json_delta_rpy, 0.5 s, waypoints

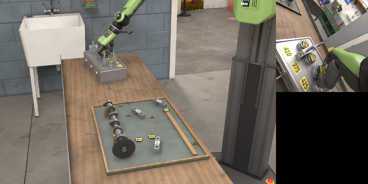R 347 -710 966, -7 -29 -95, 99 -16 -2, 13, tips 17 27 107, 18 66 108, 7 45 63, -11 43 56. Base. Camera 1570 557 1562, -69 -58 -43, -64 77 -1

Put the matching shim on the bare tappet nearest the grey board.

{"arm": {"position": {"x": -0.1, "y": 0.2, "z": -7.0}, "rotation": {"roll": -6.8, "pitch": -0.1, "yaw": -3.8}, "grip": 0.00, "thumb": {"thumb_x": 0.4, "thumb_y": 4.1, "thumb_z": -2.9}, "index": {"index_x": 0.7, "index_y": -6.1, "index_z": -2.6}, "middle": {"middle_x": 0.0, "middle_y": 0.0, "middle_z": -0.1}, "ring": {"ring_x": 0.5, "ring_y": -0.4, "ring_z": 0.3}}}
